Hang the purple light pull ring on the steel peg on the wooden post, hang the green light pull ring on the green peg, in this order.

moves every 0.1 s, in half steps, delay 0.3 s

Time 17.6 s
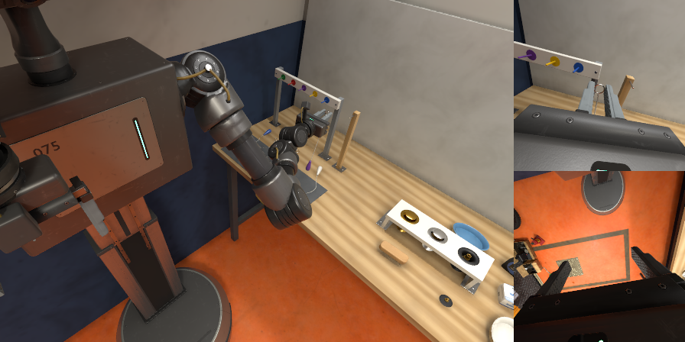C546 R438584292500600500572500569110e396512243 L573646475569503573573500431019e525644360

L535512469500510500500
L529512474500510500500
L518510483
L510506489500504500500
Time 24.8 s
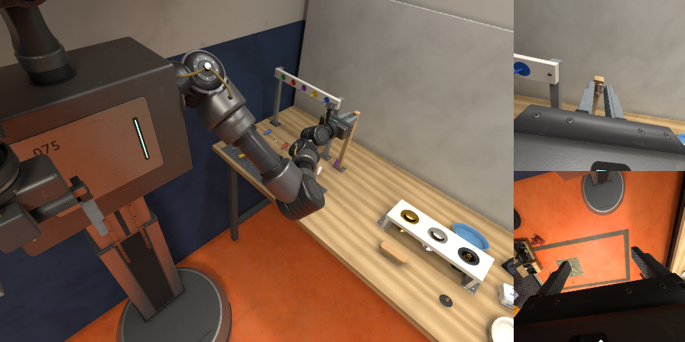C546 R438584292500600500572500569110e396512243 L595647473576504564564500424019e532640365

hold
hold
hold
hold
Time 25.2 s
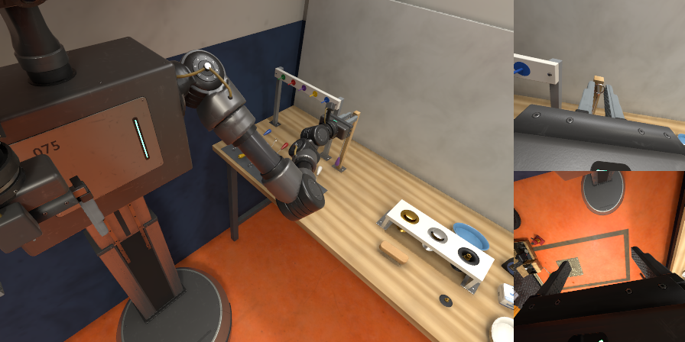C546 R438584292500600500572500569110e396512243 L595647473576504564564500424019e532640365

hold
hold
hold
hold
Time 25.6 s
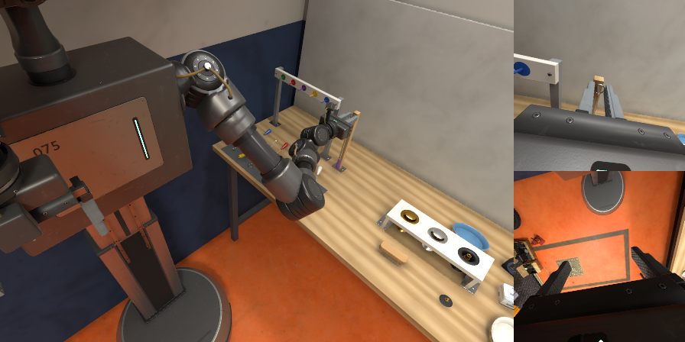C546 R438584292500600500572500569110e396512243 L595647473576504564564500424019e532640365

hold
hold
hold
hold
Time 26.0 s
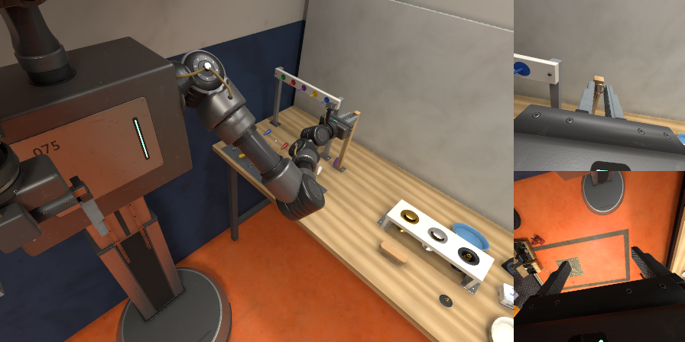C546 R438584292500600500572500569110e396512243 L595647473576504564564500424019e532640365

hold
hold
hold
hold
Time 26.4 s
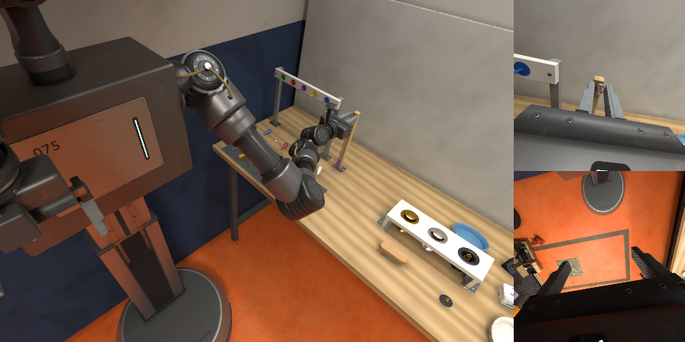C546 R438584292500600500572500569110e396512243 L595647473576504564564500424019e532640365

hold
hold
L500500500500500500514
hold
